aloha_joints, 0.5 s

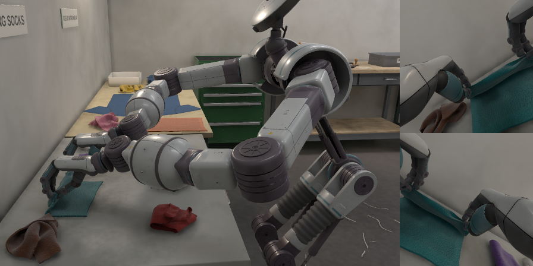R joints 109 25 -99 99 8 -72 95, 873 50 872, 51 0 -86, 86 0 51, 0, tips 21 50 152, 30 71 155, 6 70 154. L joints 95 55 -79 102 10 -43 75, 889 246 873, 50 -5 -86, -86 9 -51, 0, tips 24 -50 151, 30 -71 155, 6 -68 153. Torso joints 393. Base. Camera 586 1332 1394, -12 -95 -30, -99 12 1
[1.653, 0.960, -1.377, 1.785, 0.171, -0.743, 1.302, 0.00, 0.024, -0.050, 0.151, 0.030, -0.071, 0.155, 0.006, -0.068, 0.153, 1.904, 0.435, -1.720, 1.719, 0.135, -1.263, 1.666, 0.00, 0.021, 0.050, 0.152, 0.030, 0.071, 0.155, 0.006, 0.070, 0.154, 0.393, 0.000, 0.000, 0.000]

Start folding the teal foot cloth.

[1.506, 0.988, -1.311, 1.836, -0.138, -0.725, 1.499, 0.00, 0.023, -0.059, 0.148, 0.029, -0.061, 0.151, 0.006, -0.066, 0.152, 1.849, 0.438, -1.765, 1.769, -0.065, -1.334, 1.755, 0.00, 0.023, 0.059, 0.149, 0.029, 0.062, 0.151, 0.006, 0.067, 0.152, 0.393, 0.000, 0.000, 0.000]
